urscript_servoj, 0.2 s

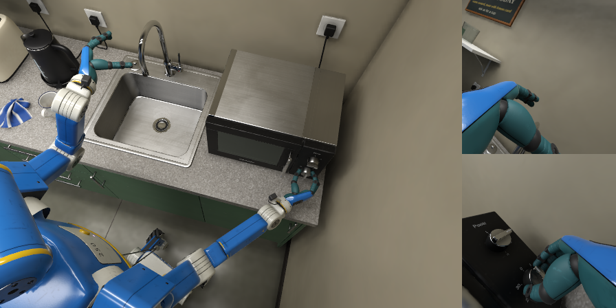R joints 26 2 30 58 -27 12 103, 758 -365 101, 93 36 0, 36 -93 10, 35, tips 15 22 125, 21 71 125, 4 72 125. L joints 31 28 4 138 -9 -90 98, 581 288 488, 94 -26 -22, -30 -93 -20, 96, tips 15 12 123, 21 -106 124, 4 -106 125. Torso joints 760. Base. Camera 231 -354 1170, 36 23 -90, 58 -81 2
servoj([0.4588, 0.0426, 0.5234, 1.0060, -0.4642, 0.2144, 1.8008]) # right
rq_move(163) # right
set_thumb([0.015, 0.022, 0.125]) # right
set_index([0.021, 0.071, 0.125]) # right
set_middle([0.004, 0.072, 0.125]) # right
servoj([0.5457, 0.4870, 0.0707, 2.4002, -0.1569, -1.5646, 1.7069]) # left
rq_move(0) # left
set_thumb([0.015, 0.012, 0.123]) # left
set_index([0.021, -0.106, 0.124]) # left
set_middle([0.004, -0.106, 0.125]) # left
set_torso([0.760])
set_base([0.000, 0.000, 0.0000])

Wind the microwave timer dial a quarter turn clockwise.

servoj([0.4582, 0.0431, 0.5217, 1.0094, -0.4638, 0.2123, 1.8021]) # right
rq_move(212) # right
set_thumb([0.016, 0.039, 0.120]) # right
set_index([0.020, 0.062, 0.123]) # right
set_middle([0.004, 0.068, 0.124]) # right
servoj([0.5468, 0.4866, 0.0690, 2.4004, -0.1584, -1.5658, 1.7070]) # left
set_base([0.000, 0.000, 0.0001])
